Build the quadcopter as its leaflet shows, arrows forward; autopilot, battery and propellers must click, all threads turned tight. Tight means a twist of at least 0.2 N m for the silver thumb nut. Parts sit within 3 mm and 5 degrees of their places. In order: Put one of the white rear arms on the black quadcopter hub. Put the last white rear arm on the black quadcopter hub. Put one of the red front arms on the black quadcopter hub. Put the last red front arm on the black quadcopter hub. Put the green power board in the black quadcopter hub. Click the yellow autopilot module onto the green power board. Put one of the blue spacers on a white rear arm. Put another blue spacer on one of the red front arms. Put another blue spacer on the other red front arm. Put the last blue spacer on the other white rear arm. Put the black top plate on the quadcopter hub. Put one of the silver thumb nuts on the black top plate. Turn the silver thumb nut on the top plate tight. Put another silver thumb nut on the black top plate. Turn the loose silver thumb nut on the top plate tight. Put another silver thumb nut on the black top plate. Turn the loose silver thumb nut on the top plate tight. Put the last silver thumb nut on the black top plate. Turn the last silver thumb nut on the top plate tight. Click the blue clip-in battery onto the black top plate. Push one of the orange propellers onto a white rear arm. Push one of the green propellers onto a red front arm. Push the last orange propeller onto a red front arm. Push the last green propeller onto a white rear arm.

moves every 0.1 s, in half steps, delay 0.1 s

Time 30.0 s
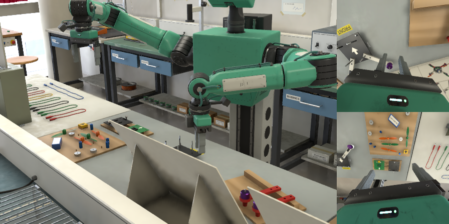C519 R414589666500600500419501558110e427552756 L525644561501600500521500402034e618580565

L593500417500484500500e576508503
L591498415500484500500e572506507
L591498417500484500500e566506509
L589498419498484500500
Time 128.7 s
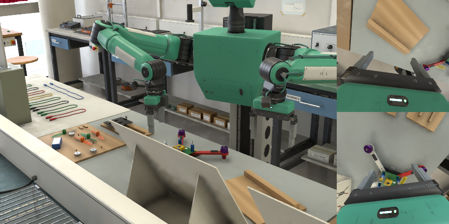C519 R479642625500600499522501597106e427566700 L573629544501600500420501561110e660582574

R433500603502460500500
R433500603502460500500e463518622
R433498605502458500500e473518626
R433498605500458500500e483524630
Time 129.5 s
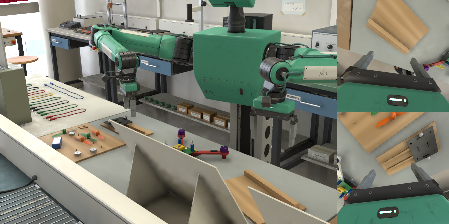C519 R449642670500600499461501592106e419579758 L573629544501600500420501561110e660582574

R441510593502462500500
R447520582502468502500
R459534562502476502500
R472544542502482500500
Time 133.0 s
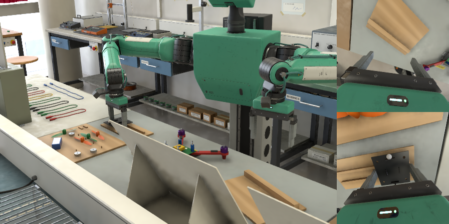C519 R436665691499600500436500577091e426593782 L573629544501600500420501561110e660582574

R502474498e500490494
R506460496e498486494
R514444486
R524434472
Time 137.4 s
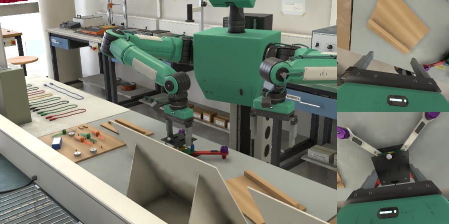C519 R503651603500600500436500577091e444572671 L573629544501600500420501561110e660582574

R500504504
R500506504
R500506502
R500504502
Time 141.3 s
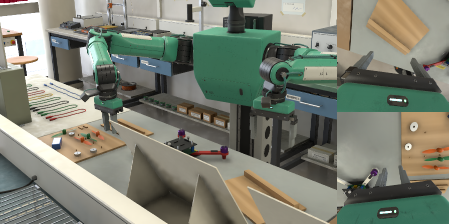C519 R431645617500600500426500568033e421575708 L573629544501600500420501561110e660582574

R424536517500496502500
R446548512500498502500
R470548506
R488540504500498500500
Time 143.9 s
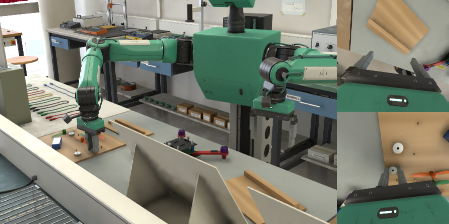C519 R420664619500600500425500567023e420585709 L573629544501600500420501561110e660582574

R500488502
R504474502498498500500
R508458502498496500500
R522442498500490500500e506470494
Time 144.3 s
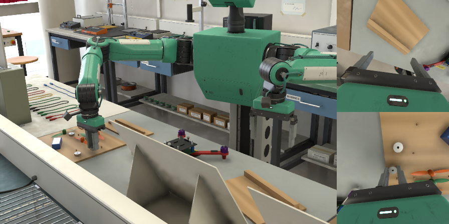C519 R422657619500600499424500565023e419583711 L573629544501600500420501561110e660582574

R540434494502484500500
R562430489500474500500
R584436485500464500500
R600450481500458500500
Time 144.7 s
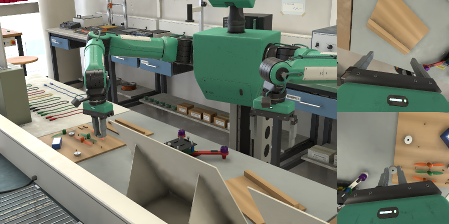C519 R437643616500600500411500546023e421576708 L573629544501600500420501561110e660582574

R612466479500452500500
R616482479500450500500e525484442
R618492477500450500500e529484438
R618496479500450498500
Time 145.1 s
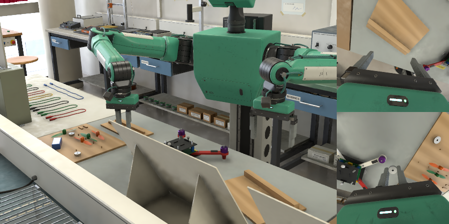C519 R462640610499600500401499510023e426572697 L573629544501600500420501561110e660582574

R616498481500450498500
R606498481500454498500
R594500483500458500500
R574506487500468500500
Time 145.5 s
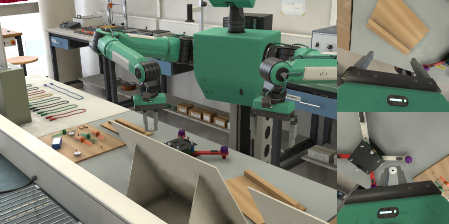C519 R482640606500600500402500479023e433572684 L573629544501600500420501561110e660582574

R552514492500478498500e524506464
R528522498498488498500
R512528502498494500500
R504522502
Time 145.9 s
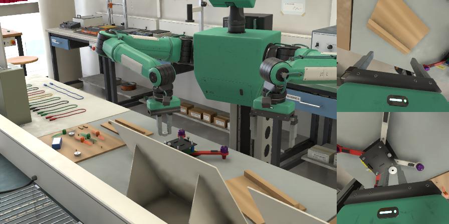C519 R490645604500600500405500468023e437574679 L573629544501600500420501561110e660582574

R502512502
hold
hold
hold
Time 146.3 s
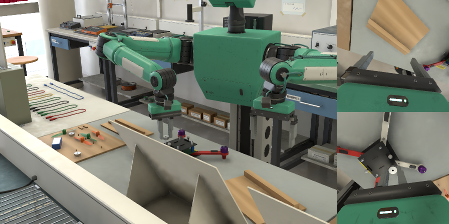C519 R491646604500600500405500468023e437575678 L573629544501600500420501561110e660582574

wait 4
R498500502
R498504502
R498508504
R498512504
R500512504
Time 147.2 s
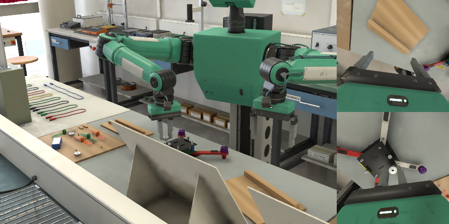C519 R490648604500600500405500468023e436576678 L573629544501600500420501561110e660582574

R500510502
R500508502
R500506502
R500502504
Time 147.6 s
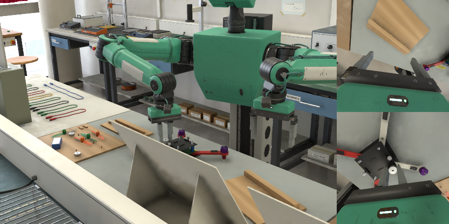C519 R490651604500600500405500468023e436577678 L573629544501600500420501561110e660582574

hold
hold
R500500504500548500504
R500500504500596500500e506488496
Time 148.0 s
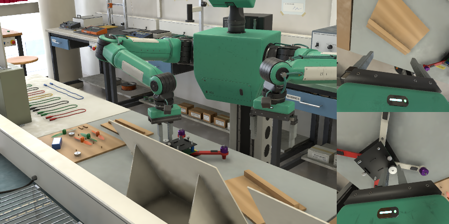C519 R490651604500600500402500482023e436577678 L573629544501600500420501561110e660582574

R500500504500612500500
R500500502500614500500
R500500502500616500500e506488496
R500500502500616500500
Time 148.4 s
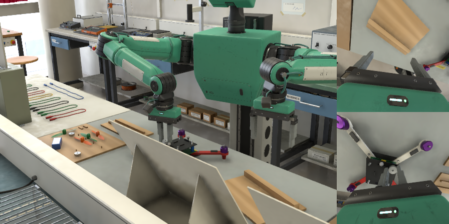C519 R490651604500600500423500563023e438573677 L573629544501600500420501561110e660582574

R500500502500614500500
R500500502500614500500e508484496
R500500502500614500500
R500500502500614500500
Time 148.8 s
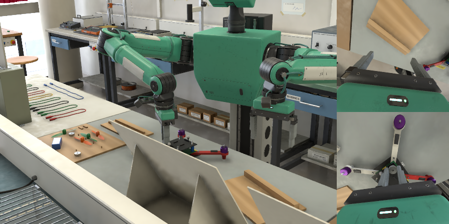C519 R490651604500600500498500600023e439570677 L573629544501600500420501561110e660582574

R500500502500614500500e510480496
R500500502500616500500
R500500502500616500500
R500500502500614500500e512480496
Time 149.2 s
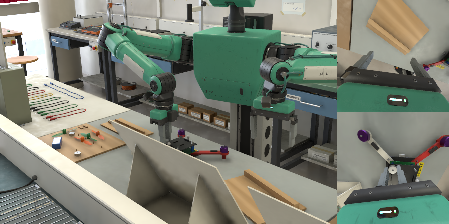C519 R490651604500600500582500557023e441565677 L573629544501600500420501561110e660582574

R500500502500614500500
R498500504500614500500
R498500504500614500500e518474494
R500500502500616500500
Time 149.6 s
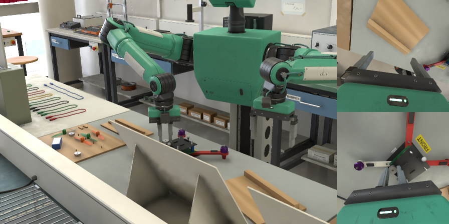C519 R491651604500600500599499485023e444559676 L573629544501600500420501561110e660582574

R500500502500616502500
R498500504500614500500
R498500504500614500500
R500500504500614500500e530470490
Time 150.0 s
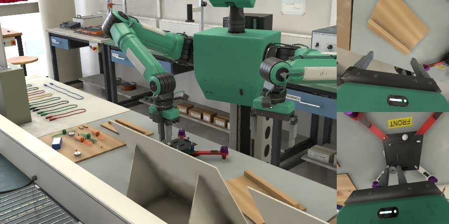C519 R491651604500600499552499415023e448553675 L573629544501600500420501561110e660582574

R500500504500614500500
R500500504500614500500e516488492
R500500504502614500500
R500500504502608500500
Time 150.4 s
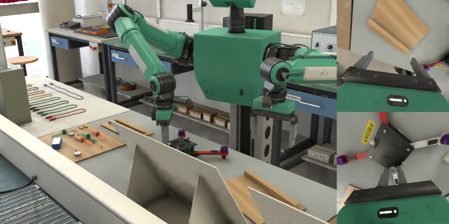C519 R491651604500600499469499405023e453547675 L573629544501600500420501561110e660582574

R500500504500566500500
R500500502500522500500
R500500502500504500500
hold
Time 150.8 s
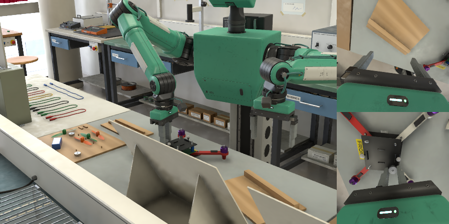C519 R491651604500600499442500418023e456545674 L573629544501600500420501561110e660582574

hold
R500500502500498500510
R500500504500498500507
hold
hold
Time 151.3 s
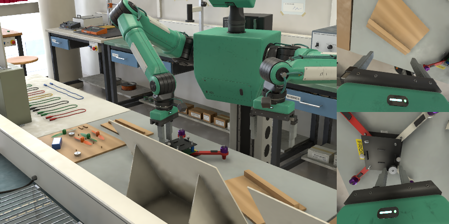C519 R491651604500600500443500418030e456545674 L573629544501600500420501561110e660582574

R500496502500492500500
R500490502500452500500
R500486502500410500500
R498484502500390500500
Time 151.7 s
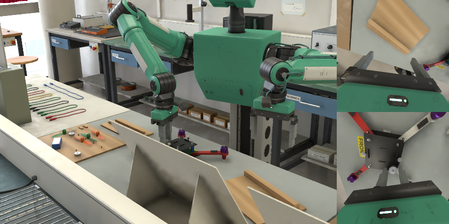C519 R491650604500600500465500406030e452547675 L573629544501600500420501561110e660582574

R498486502500386500500
R498490502498388500500
R500496502498388500500
R502498504500386500500
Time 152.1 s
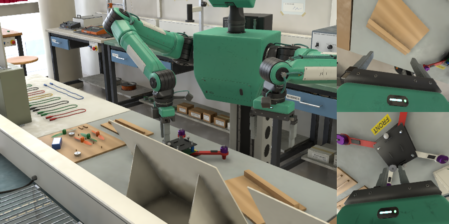C519 R490647604500600499547499412030e446555677 L573629544501600500420501561110e660582574

R500498504500386500500
R500500502500386500500e486530498
R500500502500386500500
R500498502500386500500
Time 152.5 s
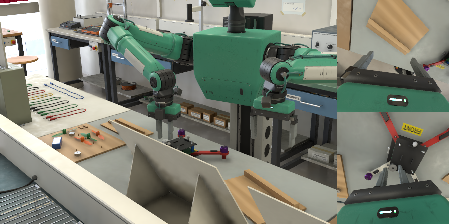C519 R491648604500600500598500479030e442561677 L573629544501600500420501561110e660582574

R500498504500386500500e488526500
R500498504500388500500
R500498502500388500500
R500498502500386500500e492524500
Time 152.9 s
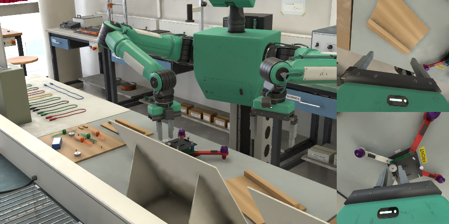C519 R491647604500600500580500560030e440567677 L573629544501600500420501561110e660582574

R498500502500386498500
R500498504500386498500
R500498504500386500500e496516498
R500498502500386500500
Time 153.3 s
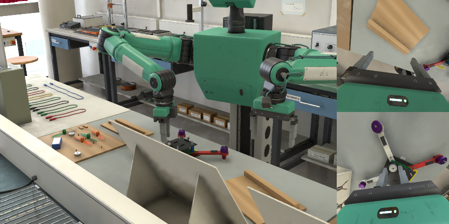C519 R490647604500600500495500600030e438571678 L573629544501600500420501561110e660582574

R500498502500386500500
R500500502500388500500
R498500504500388500500e496514500
R500502502500386500500
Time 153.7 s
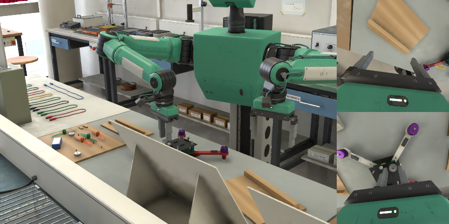C519 R490648604500600500428500570030e437574678 L573629544501600500420501561110e660582574

R500508502500386500500
R500514502500386500500
R498514504498394500500e498518498
R500508504500434500500
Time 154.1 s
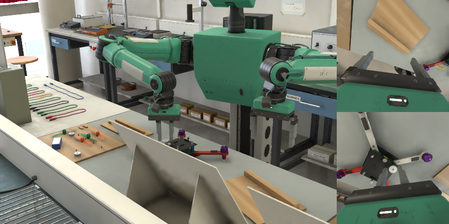C519 R490650604500600500400500491030e436579678 L573629544501600500420501561110e660582574

hold
R500498502500496500500
hold
hold
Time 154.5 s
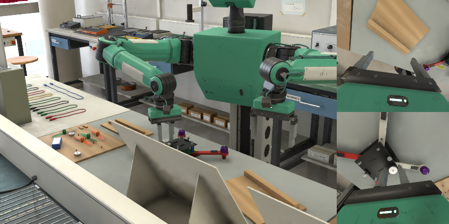C519 R490651604500600500404500472030e436579678 L573629544501600500420501561110e660582574

R500498504498550500488
R500498504500598500500
R500498502500612500500
R500498502500612500500e506486496
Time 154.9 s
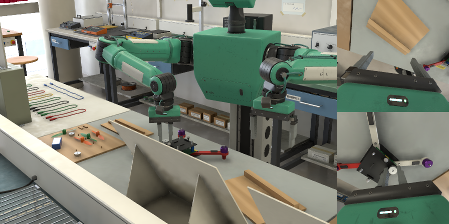C519 R490651604500600500404500528024e436578678 L573629544501600500420501561110e660582574

R500498502500614500492
R500498504500614500500
R500498502500616500500e506488496
R500498502500616500500
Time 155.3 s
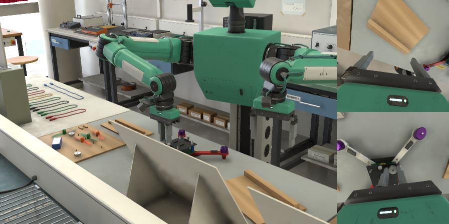C519 R490651604500600500449500586024e437575678 L573629544501600500420501561110e660582574

R500498502500614500500
R500498504500614500500e508482496
R500498502500614500500
R500498502500614500500
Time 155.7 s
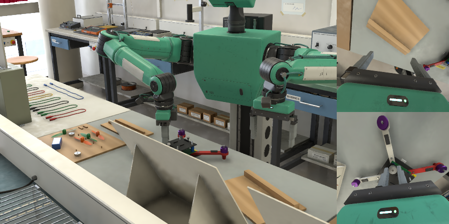C519 R490651604500600499543501590024e438571677 L573629544501600500420501561110e660582574

R500498504500614500500e510482496
R500498504500614500500
R500498504500614500500
R500498504500614500500e510482496
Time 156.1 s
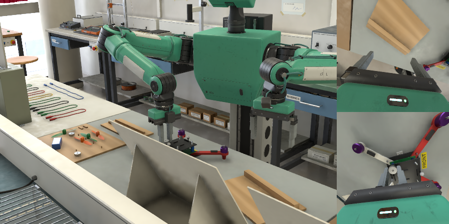C519 R490651604500600499593501536024e440567677 L573629544501600500420501561110e660582574

R500498502500614498500
R500498502500614498500e514478494
R500498502500614500500
R500498502500614500500
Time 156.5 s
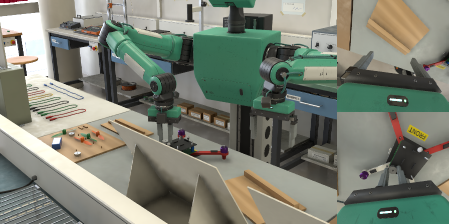C519 R491651604500600500588500452024e443561676 L573629544501600500420501561110e660582574

R500498502500614500500
R498500502500614500500
R498498502500614500500e524470492
R498498502502614500500
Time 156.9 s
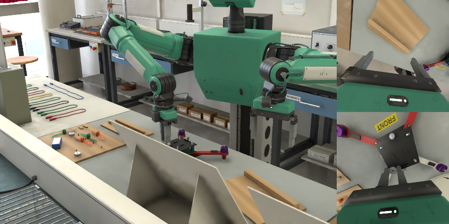C519 R491651604501600499522499402023e446555676 L573629544501600500420501561110e660582574

R498498504502614502500
R498498504500606502500
R498498504500566500500
R498498504500524500500
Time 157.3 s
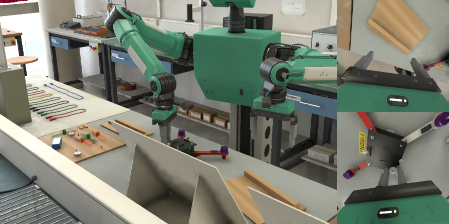C519 R491651604500600499446499416023e451549675 L573629544501600500420501561110e660582574

hold
hold
R498498504500500500510
R498498504500500500507
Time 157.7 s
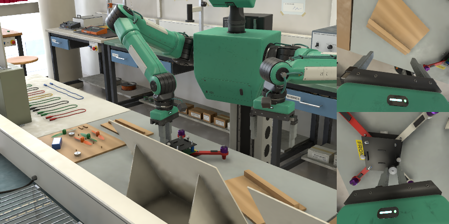C519 R491651604500600499442499419023e451549675 L573629544501600500420501561110e660582574

hold
hold
R500498502500492500500
R500492502500452500500
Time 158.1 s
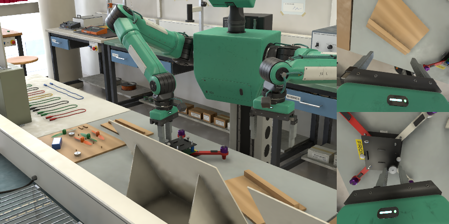C519 R491651604500600499442499418030e451549675 L573629544501600500420501561110e660582574

R500486502500408500500
R500484504500388500500
R500484502500386500500e480526504
R500490502500386500500e484528500
